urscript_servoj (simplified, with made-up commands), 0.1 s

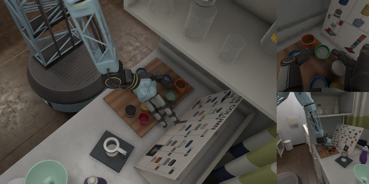R joints 25 57 11 111 -69 -43 100, 793 -7 51, 61 56 -56, 68 -74 0, 59, tips 0 -42 176, 30 123 159, 0 40 178, -30 123 159. Torso joints 498. Camera 968 -471 909, -28 39 -87, 74 67 6
servoj([0.4385, 0.9929, 0.1893, 1.9319, -1.2117, -0.7427, 1.7493])
rq_move(157)
set_thumb([0.000, -0.042, 0.176])
set_index([0.030, 0.123, 0.159])
set_middle([0.000, 0.040, 0.178])
set_ring([-0.030, 0.123, 0.159])
set_torso([0.498])

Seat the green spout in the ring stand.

servoj([0.4385, 0.9889, 0.1898, 1.9357, -1.2112, -0.7423, 1.7495])
rq_move(169)
set_thumb([0.000, -0.037, 0.176])
set_index([0.030, 0.125, 0.157])
set_middle([0.000, 0.035, 0.178])
set_ring([-0.030, 0.125, 0.157])
